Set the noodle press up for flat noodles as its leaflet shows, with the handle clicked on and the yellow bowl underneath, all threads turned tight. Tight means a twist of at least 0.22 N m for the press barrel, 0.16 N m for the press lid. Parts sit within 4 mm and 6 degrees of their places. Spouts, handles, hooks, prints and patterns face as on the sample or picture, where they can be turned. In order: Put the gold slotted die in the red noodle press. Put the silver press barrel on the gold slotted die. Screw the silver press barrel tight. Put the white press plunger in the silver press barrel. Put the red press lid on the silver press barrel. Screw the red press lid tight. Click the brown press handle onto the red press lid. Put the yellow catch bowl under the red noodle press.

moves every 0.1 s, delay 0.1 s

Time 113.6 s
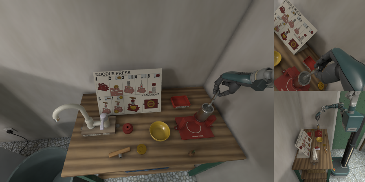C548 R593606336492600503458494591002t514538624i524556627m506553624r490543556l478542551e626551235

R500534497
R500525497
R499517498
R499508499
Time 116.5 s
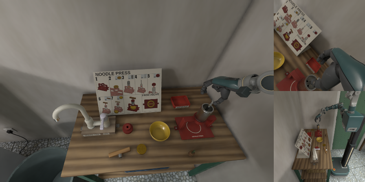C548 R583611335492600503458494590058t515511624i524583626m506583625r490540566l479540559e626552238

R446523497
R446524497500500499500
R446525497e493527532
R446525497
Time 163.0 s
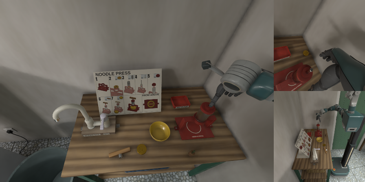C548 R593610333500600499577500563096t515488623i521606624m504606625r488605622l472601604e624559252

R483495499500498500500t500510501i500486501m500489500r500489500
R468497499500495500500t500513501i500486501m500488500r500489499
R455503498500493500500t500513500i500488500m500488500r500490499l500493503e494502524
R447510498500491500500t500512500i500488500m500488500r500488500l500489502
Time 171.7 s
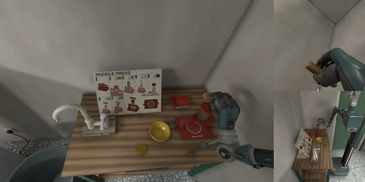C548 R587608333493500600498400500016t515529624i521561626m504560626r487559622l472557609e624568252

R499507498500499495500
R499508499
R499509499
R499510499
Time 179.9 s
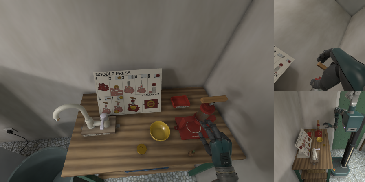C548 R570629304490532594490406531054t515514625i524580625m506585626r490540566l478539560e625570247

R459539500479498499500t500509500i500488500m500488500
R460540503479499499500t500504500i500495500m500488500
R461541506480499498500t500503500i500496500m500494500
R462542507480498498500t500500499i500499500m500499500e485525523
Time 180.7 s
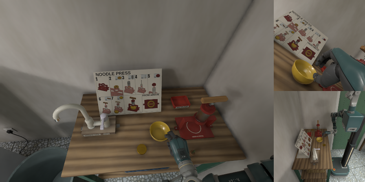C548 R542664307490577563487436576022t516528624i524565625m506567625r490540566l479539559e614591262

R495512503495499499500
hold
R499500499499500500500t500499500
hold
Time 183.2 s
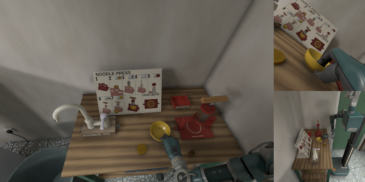C548 R540680312490581557486442580001t515538624i523554625m506554626r490540565l479539558e607599268

R501494497r500500497
R504485494r500500497l501501498
R512476488501502500500r500500497l500500498
R522471480501503500500
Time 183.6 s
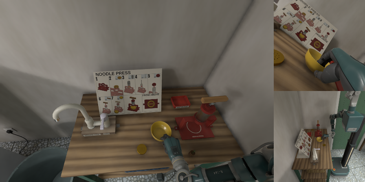C548 R541678311490581557486442580001t515538624i523554625m507553626r490540561l479539555e609597267

R532471474500504500500t501512496m499493496r500501497l500500498
R538473474500504500500t501514496i499494498m499492496l500501498
R543477478500505500500t501515495
R546481481501505500500m499492496r499501499l500501499
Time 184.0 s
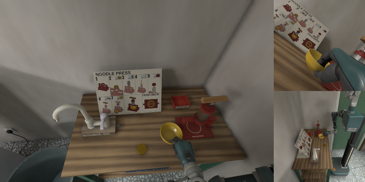C548 R553667302493581558489442581001t515538624i523554625m507553626r491541558l479540553e618586258

R549485484501505500500l500501499
R551489487500505500500r500501499
R551496489500505500500
R551504490500505500500
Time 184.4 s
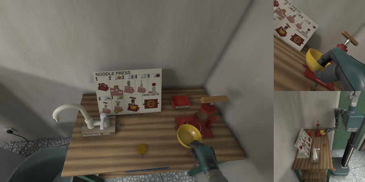C548 R572660296497581558495442581001t515538624i524554625m506553626r490541557l478541551e624571247

R545518493500505500500r499501499l500501500
R536532498500506500500
R520537509500505500500
R507529525500505499500
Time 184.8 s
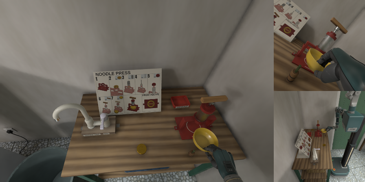C548 R591667293501581558501442581000t515538624i524554625m506553626r490542556l478542551e625569245

R499517537
R496509542
R496505538
R496503530
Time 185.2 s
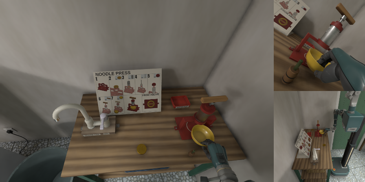C548 R593675306504581558504442581000t515538624i524554625m506553626r489543556l478542551e622577250

R497501519
hold
hold
R499499498501500500500
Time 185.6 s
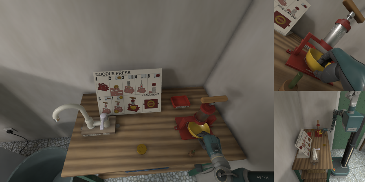C548 R592677315504582558504442581000t515538624i524554625m506553626r489543556l478542551e622579252

hold
hold
R499500506e498500507
R498500513e497502508
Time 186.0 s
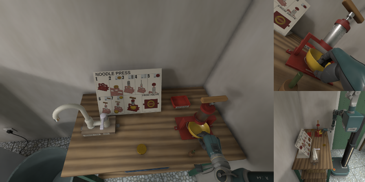C548 R592677315504581558504442581000t515538624i524554625m506553626r489543556l478542551e621579253

R497500518
R497501515
R498503510
R498504505
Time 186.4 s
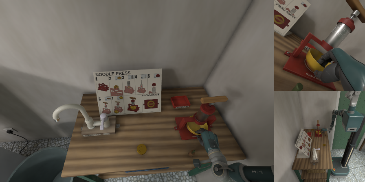C548 R592678320504581558504442581000t515538624i524554625m506553626r489543556l478542551e620580255

hold
hold
hold
Rt500507498i499497499m500496498
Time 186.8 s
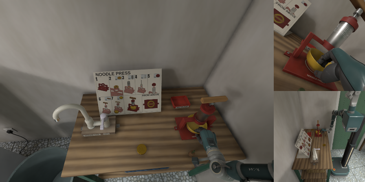C548 R592679322504581558504441581000t515538624i524554625m506553625r489543556l478542551e620582256

R499500499500501500500t499500500i500499500m500499500
Rt500499500i500501500m500501500
R499500499500500500500t500499500i500502500m500502500
R499500500500499500500t500498500i500503500m500502500
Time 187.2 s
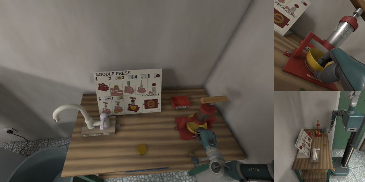C548 R592679322504581558505442581003t515537625i524555626m507554626r489543556l478542551e620582256

R499500499500499499500t500497500i500503500m500502500
Rt500492500i500508500m500509500r500500503l501498502
R499498498500500500500i500508500m500510500r500499504l500499503
R499490496r501497504l501498505
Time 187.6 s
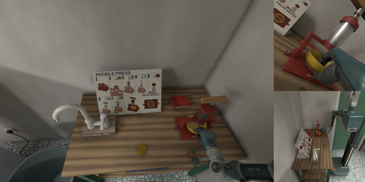C548 R592679322504581558504442581011t515533625i524560626m507558626r490542557l478542552e620582256

R499482494r500499505l500499504
R499476491r500500504
R498473489t500499500m500503500r500500504l500500502
R498476482t500493500i500506500m500508500r500500502
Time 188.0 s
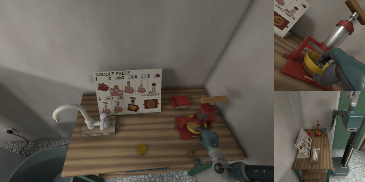C548 R591673320504581558504442581022t515528625i524566626m506565626r490541563l478540557e622577253

R498479474t500488500i500512500m500512500r500500502l501500502
R498483465t500487500i500513500m500513500
R497484461
R497488467l500499501
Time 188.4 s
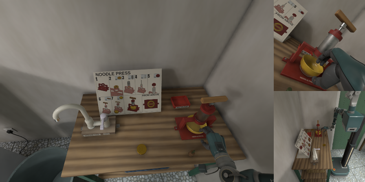C548 R591665311504581558504442581044t515518625i524577626m507577626r490541566l479540559e625570247

R497492477
R498496489
R499499496
hold
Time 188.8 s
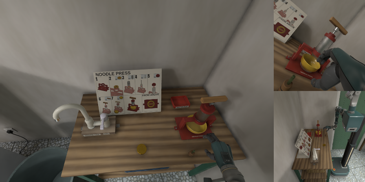C548 R590661301504581558504442581052t515514625i524580626m507581626r490541566l478539560e626566243

hold
hold
hold
hold
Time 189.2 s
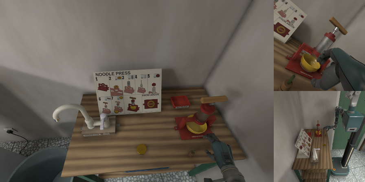C548 R590661301504581558504442581052t515514625i524580626m507581626r490541566l478539560e626566243

hold
hold
R499500500
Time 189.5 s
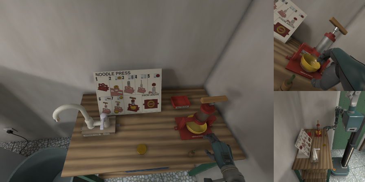C548 R590661301504581558504442581052t515514625i524580626m507581626r490541566l478539560e626566243

done
